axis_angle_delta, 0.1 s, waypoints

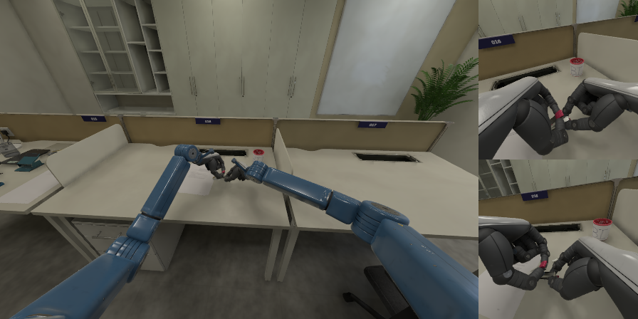R 879 117 54, 10 65 -75, 99 -15 0, 0, tips 29 55 175, 34 77 179, 9 64 89, -15 61 79, -31 60 72. L 884 148 81, -3 -47 -88, -100 7 0, 3, tips 25 -47 154, 26 -79 156, 9 -64 89, -15 -61 80, -31 -59 72. Camera 149 6 655, 84 5 -53, 6 -100 0

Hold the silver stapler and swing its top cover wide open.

right position: -0.1 -0.3 -0.1; rotation: -0.67 0.35 0.66 0.3; thumb: -0.4 0.8 -0.2; index: -0.9 -1.3 -0.5; middle: 0.0 0.0 0.0; ring: 0.0 0.0 0.0; little: 0.0 0.0 0.0
left position: 0.4 4.6 1.7; rotation: 0.62 0.61 -0.48 0.5; gripper: 0.0; thumb: 0.1 -0.9 -0.4; index: 0.1 0.6 -0.3; middle: 0.0 0.0 0.1; ring: 0.0 0.0 0.0; little: 0.1 0.1 0.0
